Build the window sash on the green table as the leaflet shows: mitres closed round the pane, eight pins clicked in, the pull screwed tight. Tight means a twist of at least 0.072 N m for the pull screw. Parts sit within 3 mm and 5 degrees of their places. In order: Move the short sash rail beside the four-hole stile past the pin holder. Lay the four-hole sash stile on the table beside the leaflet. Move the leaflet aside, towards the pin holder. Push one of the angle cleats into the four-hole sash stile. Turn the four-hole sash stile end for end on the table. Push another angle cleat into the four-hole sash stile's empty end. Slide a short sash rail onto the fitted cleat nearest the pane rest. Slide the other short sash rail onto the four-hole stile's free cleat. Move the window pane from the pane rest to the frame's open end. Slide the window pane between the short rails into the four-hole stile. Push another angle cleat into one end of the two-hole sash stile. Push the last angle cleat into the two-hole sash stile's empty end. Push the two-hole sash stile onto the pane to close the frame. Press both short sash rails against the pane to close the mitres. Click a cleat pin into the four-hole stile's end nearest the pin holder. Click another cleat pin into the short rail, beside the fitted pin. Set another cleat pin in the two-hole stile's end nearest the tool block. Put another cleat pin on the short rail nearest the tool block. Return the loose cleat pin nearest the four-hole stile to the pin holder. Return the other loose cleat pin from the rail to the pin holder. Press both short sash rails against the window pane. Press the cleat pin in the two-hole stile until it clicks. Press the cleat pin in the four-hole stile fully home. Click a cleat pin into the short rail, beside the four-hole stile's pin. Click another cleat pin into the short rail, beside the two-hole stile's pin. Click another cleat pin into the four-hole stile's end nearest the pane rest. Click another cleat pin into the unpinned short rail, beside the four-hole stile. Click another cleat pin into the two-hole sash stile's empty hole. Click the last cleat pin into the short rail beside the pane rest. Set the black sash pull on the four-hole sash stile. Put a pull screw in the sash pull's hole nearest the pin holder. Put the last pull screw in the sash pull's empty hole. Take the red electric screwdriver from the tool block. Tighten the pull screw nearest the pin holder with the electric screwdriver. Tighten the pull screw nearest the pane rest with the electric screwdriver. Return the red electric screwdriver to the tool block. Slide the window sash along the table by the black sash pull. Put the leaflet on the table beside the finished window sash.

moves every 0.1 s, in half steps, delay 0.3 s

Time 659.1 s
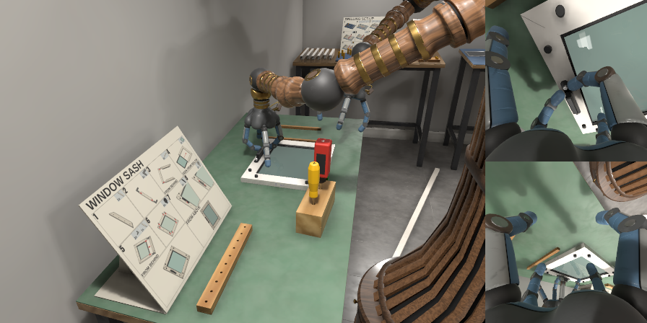C527 R596642605473595486472478407149t500416679i585500679m500584679r416500679e688535677 L514655576500600500600500508016t500518663i632500668m500482662r368500668e551569479

L502492498i502500498r497500498
L502484498i505500496
L500474498i505500496
L500464498
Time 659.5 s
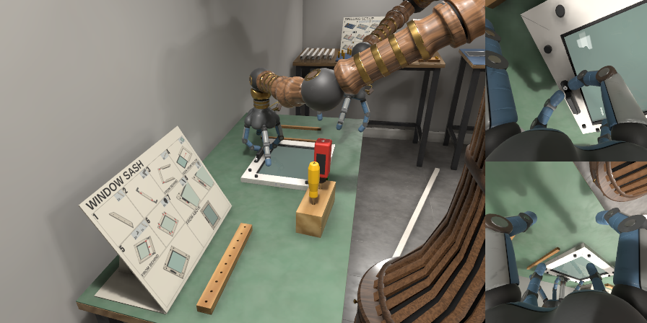C527 R596642605473595486472478407149t500416679i585500679m500584679r416500679e688535677 L514655575500600500600500508018t500519663i642500661m500481663r356500659e551569479

L502468496e488482503
L502484498e492486504
L502496498e501496510
L502498498
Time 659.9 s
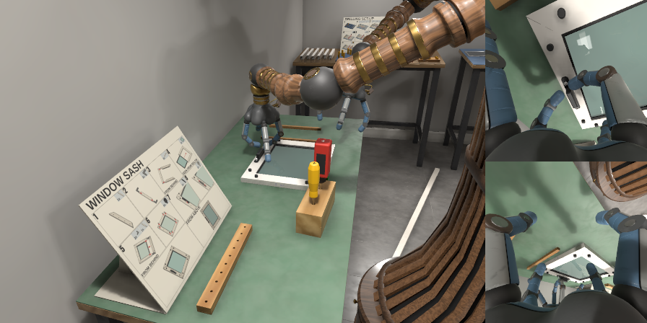C527 R596642605473595486472478407149t500416679i585500679m500584679r416500679e688535677 L514650576500600500600500509018t500519663i646500658m500481663r354500657e550567478

hold
hold
hold
L505480492
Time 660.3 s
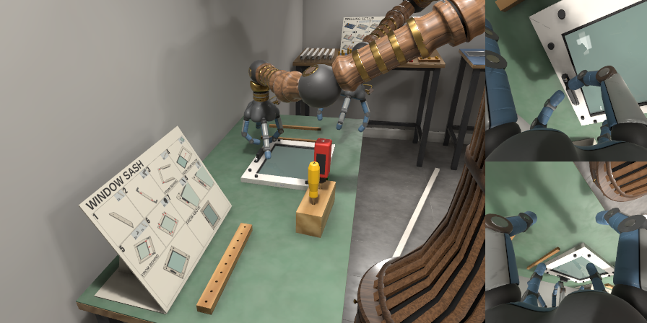C527 R596642605473595486472478407149t500416679i585500679m500584679r416500679e688535677 L514648575500600500600500508018t500519663i645500659m500481663r354500658e549566477

L507460486
L509442477
L512430469e482482471
L516428463e482480465
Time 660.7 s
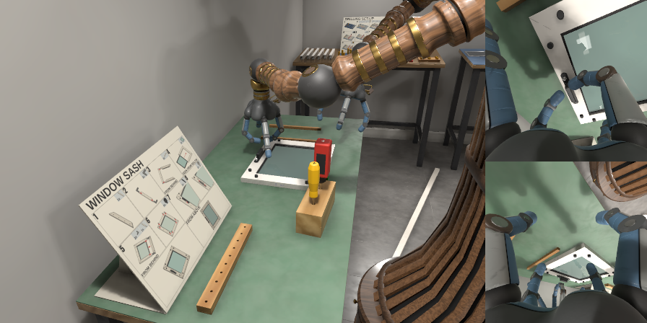C527 R596642605473595486472478407149t500416679i585500679m500584679r416500679e688535677 L514646575500600500600500508018t500519663i645500659m500481663r354500658e549566476

L515434459e486484465
L514448465e490490475
L510462475e493492486
L507480488e496492498
